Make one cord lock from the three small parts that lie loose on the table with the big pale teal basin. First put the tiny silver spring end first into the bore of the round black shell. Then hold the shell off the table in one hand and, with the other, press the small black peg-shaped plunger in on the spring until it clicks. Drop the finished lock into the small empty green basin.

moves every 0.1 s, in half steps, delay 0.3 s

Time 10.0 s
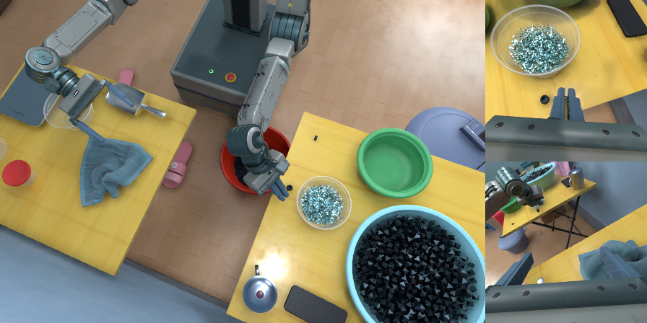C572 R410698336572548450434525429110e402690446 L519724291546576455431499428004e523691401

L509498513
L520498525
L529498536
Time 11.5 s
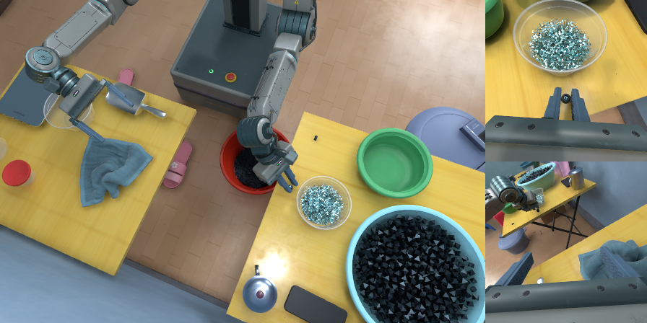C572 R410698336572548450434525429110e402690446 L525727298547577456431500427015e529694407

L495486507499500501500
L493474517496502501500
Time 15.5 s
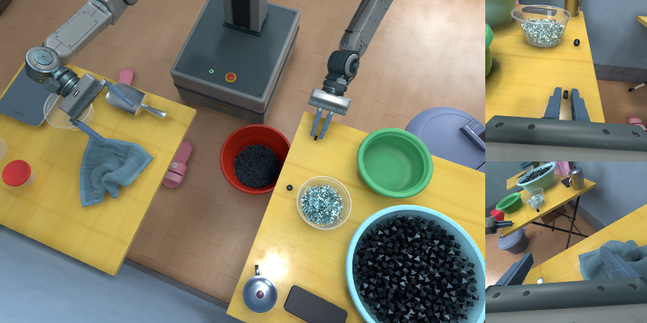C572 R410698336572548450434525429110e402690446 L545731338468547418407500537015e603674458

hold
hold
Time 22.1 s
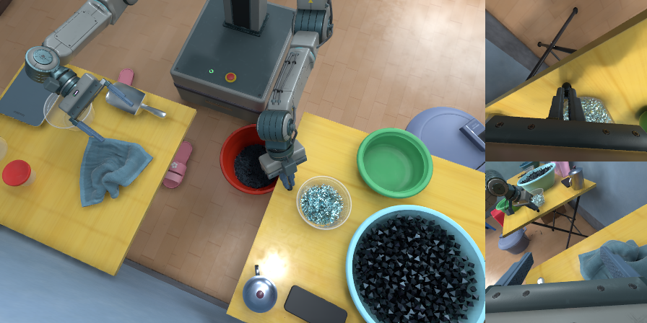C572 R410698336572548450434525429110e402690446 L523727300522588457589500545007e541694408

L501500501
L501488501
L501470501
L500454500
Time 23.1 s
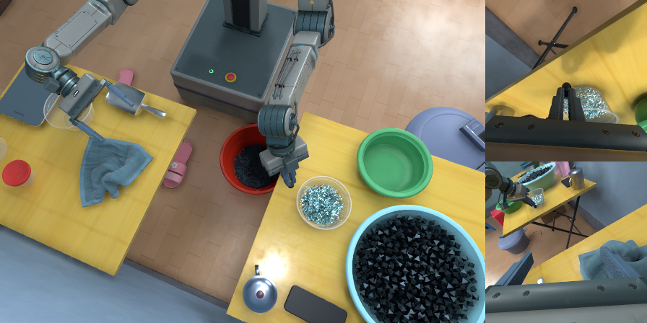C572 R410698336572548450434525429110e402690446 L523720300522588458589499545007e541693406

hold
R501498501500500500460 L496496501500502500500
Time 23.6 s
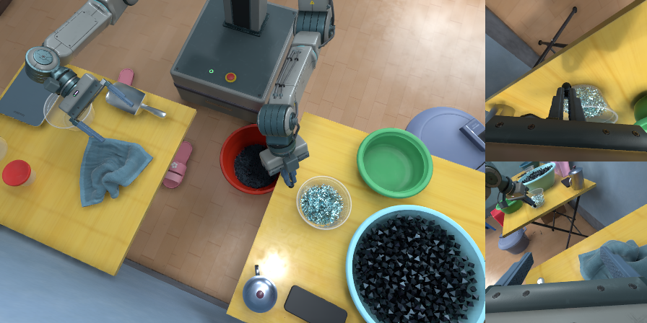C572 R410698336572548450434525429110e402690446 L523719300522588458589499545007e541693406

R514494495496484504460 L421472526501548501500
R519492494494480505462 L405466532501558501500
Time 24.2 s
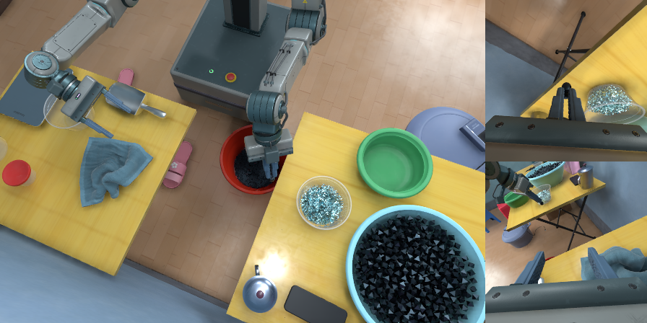C572 R413697334576549457442521422060e403688442 L508714305507589454599500514007e536695409

R535490488491464508500 L392460535500566500500
R535490488490464509500 L392460535501566501500
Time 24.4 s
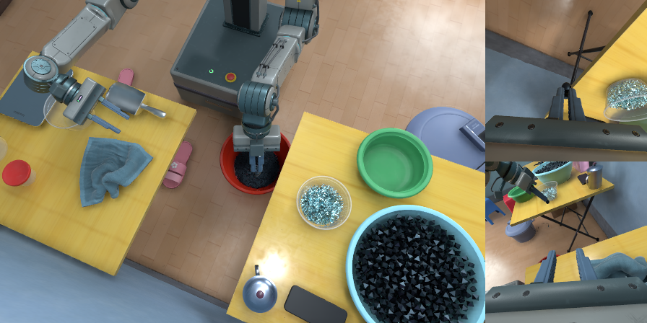C572 R415696333578549462448517416032e403686439 L498711308498589454600499495007e532696411

R536488486490466509500 L393462537501566501500
R539488486490466509500 L393462537500564503500
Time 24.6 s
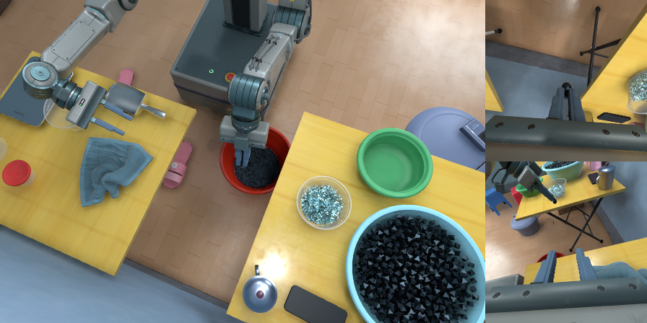C572 R418696332581550469457514411032e404683434 L488707311489589455597499475007e526696412

R543488485491468508500 L395462538499564501500
R545490487491470508500 L395462538499564501500
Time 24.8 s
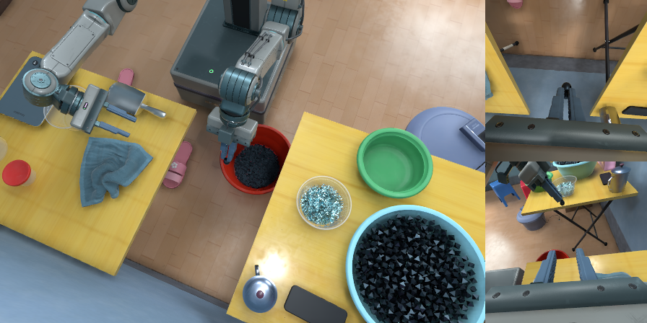C572 R421695331582552477467510406032e405680430 L478704314480589459590500456007e521696412

R543492488493474507500 L395460538499564501500
R537492491494478505500 L400462536500562500500
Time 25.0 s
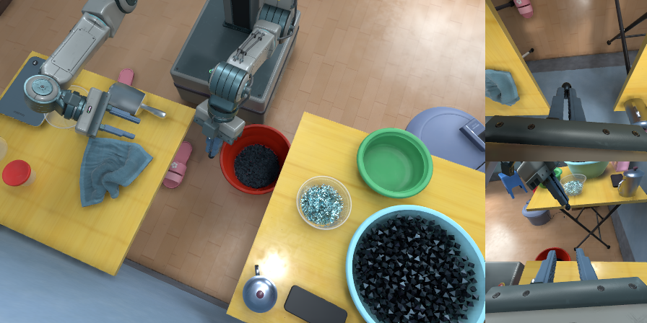C572 R425694329583553484477506403032e406677425 L469701317472589463579500439007e515695412

R532492493496482504500 L409464533500558500500
R523494496496488504500 L428472527501546501500
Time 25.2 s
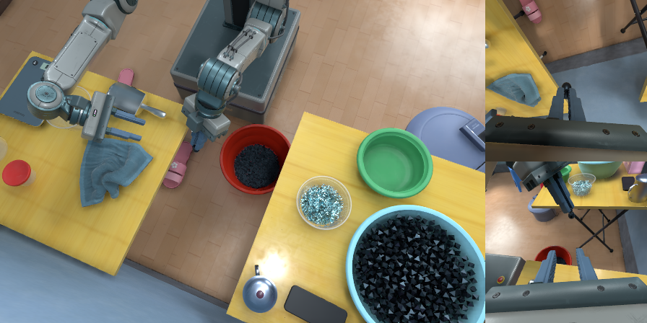C572 R429694328583555490486503401032e408673421 L459698320465588469565500424007e508693412

R517496498497492503500 L449480521500532503500
L472488511500518503500
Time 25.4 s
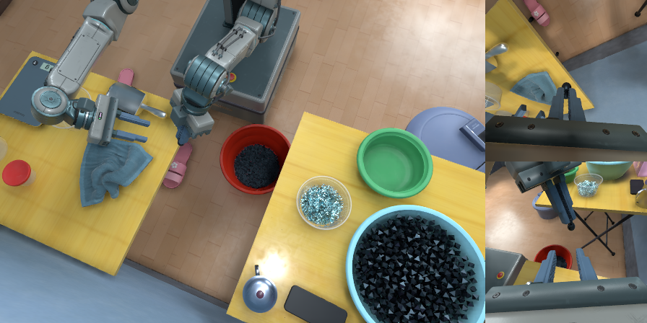C572 R432693327583556495493501400032e410670418 L450695324460588477550500413007e502691411

hold
L499496501500502500500
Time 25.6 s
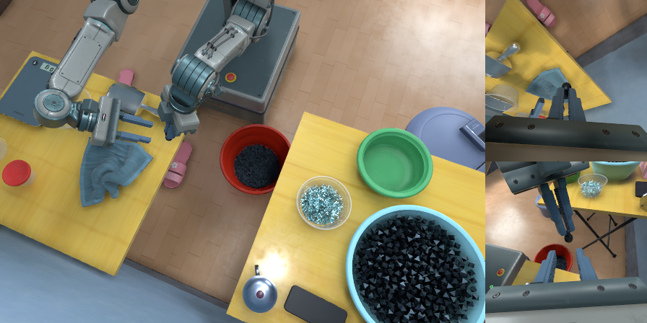C572 R434693326582557497496500400032e411668416 L444692326457588483537500407007e497688409

hold
hold
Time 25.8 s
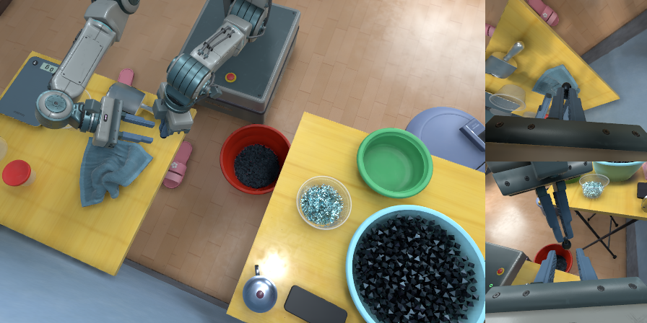C572 R435693326582557498498500400032e411668415 L442692327455588485532500405007e495687409

hold
hold
L501498501
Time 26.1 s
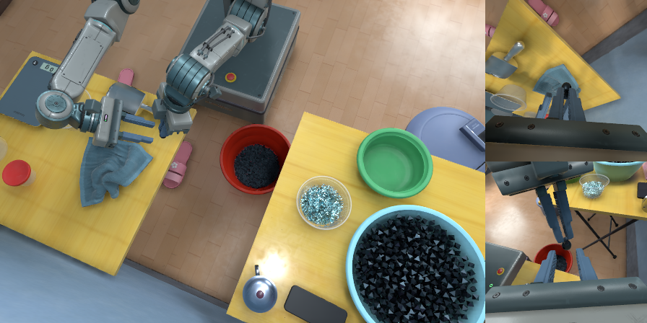C572 R435693326582557498498500400032e411668415 L442692327455588485532500405007e495687408

hold
L503498503
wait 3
R511502501
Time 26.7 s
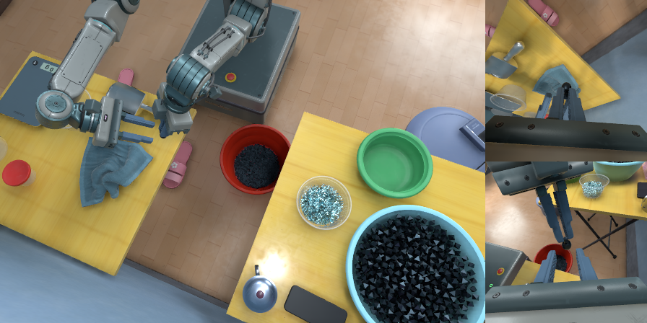C572 R435693326582557498498500400032e411668416 L442692327455588485532500405007e495687409

R521508500
R528514501
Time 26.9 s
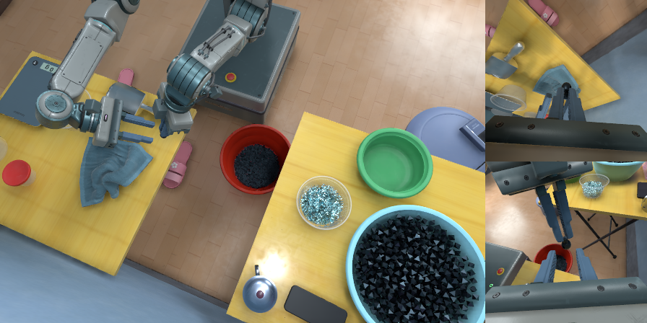C572 R435693326582557498498500400032e411668416 L442692327455588485532500405007e495687409

R528514501500500503500
R524512503
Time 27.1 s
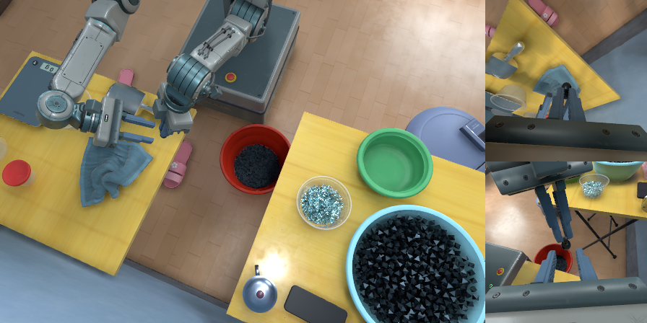C572 R436694326582557498497500400032e412668415 L442692327455588485532500405007e495687409

R520506501
R510504502500500500500
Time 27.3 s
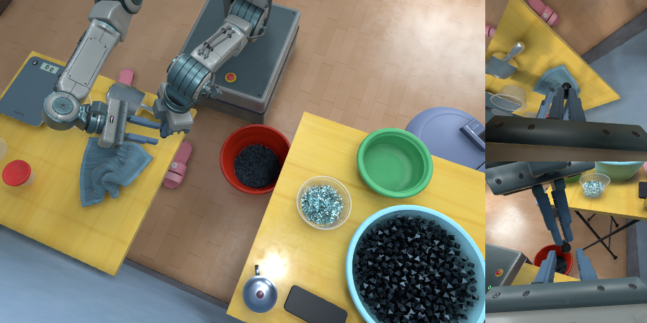C572 R438695326582557498497500400032e413668416 L442692327455588485532500405007e495687409

R504500502
hold
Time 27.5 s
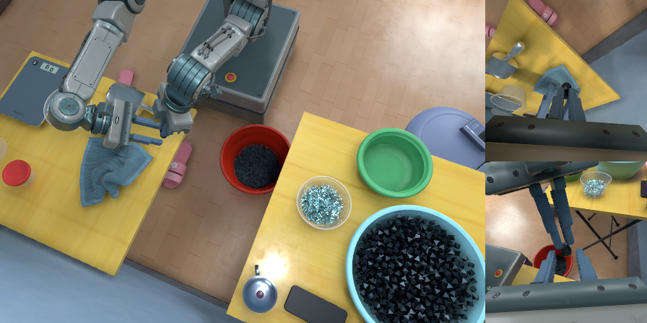C572 R440697326581558498498500400032e415668416 L442692327455588485532500405007e495687409

R499496501500500500468
hold
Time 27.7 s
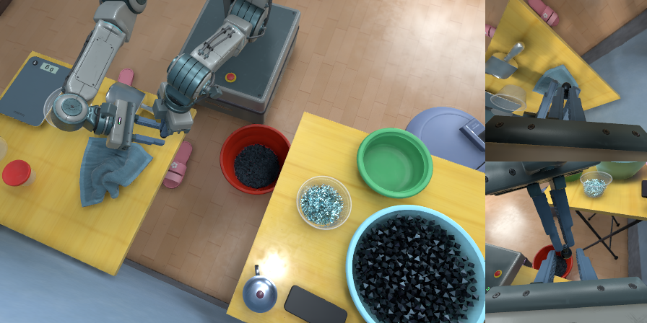C572 R441697326581558498498500400032e416669416 L442692327455588485532500405007e495687409

hold
hold
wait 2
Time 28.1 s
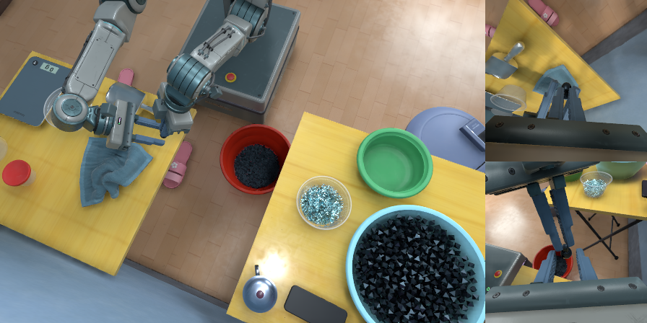C572 R441697326582558498498500400032e416668416 L442692327455588485532500405007e495687409

hold
hold
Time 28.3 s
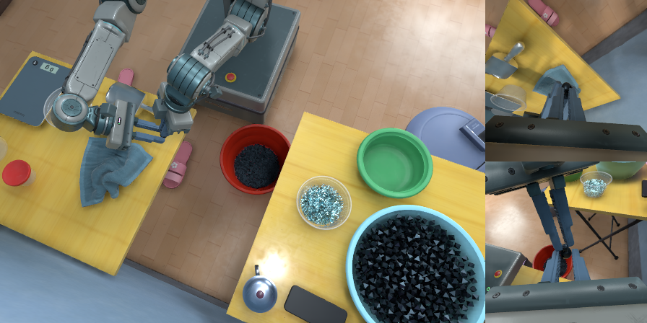C572 R441697326582558498498500400017e416668416 L442692327455588485532500405007e495687409

R501496501 L500500500
R501494501 L500504500
R501492501 L500508500
R503488503 L501512501
R503486503 L501514501
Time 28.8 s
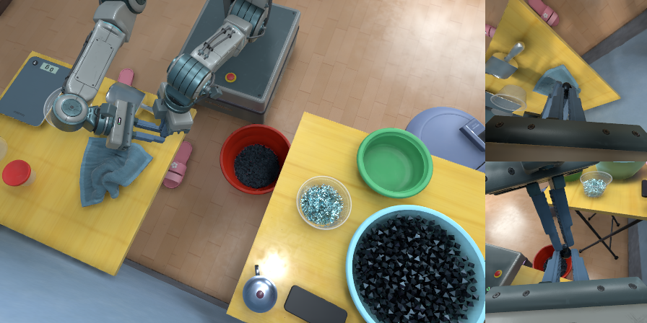C572 R441697326581558498498500400016e416668416 L442692327455588485532500405007e495687409

R503482503 L501518501
R501480501 L499522501
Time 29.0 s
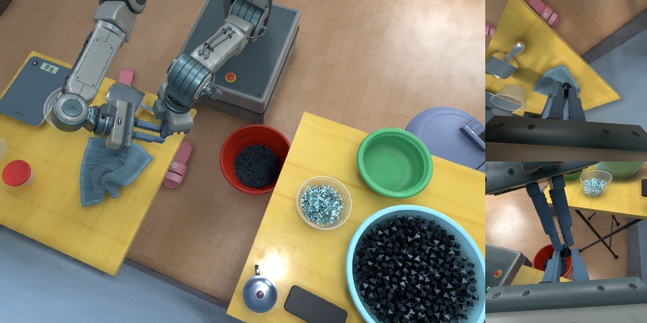C572 R441697326581558498497501400016e416668416 L442692327455588485532500405007e495687409

R501478501 L499524501
R501474501 L500526500
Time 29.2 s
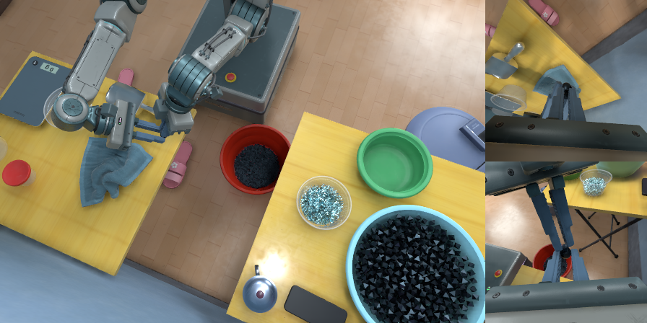C572 R441697326581559498497501400016e416669416 L442692327454588485532500405007e495688409

L500528500
hold
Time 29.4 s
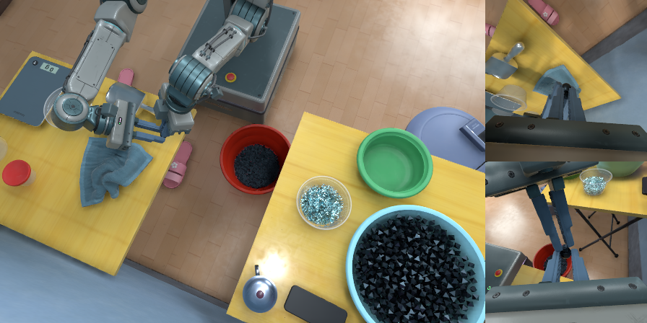C572 R441697326580559498497501400016e416669416 L442693327454587485532500405007e496688409

hold
hold
